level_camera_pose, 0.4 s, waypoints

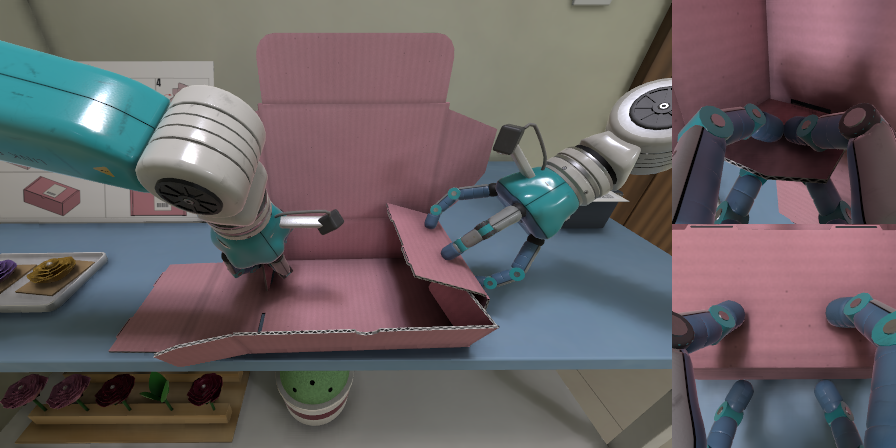R 146 210 276, -74 67 -1, 45 52 72, 66, tips 0 -40 123, 42 0 123, 0 40 123, -40 0 123. L -96 245 308, -3 84 53, 72 39 -57, 4, tips 0 9 116, 10 0 117, 0 -8 117, -7 0 116. Base. Head 0 32. Camera 287, 0 53 85, 100 0 0
R536552319426567499545552572066t500500500i500500500m500500500r500500500 L476561327497584553572539443004t500500500i500500500m500500500r500500500 B500500500 E500500

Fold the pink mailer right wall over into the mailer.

R535554318434575498551547572066t500501499i493500500 L476562327498585553572538442000t500491494i482500487m500516488r516500489
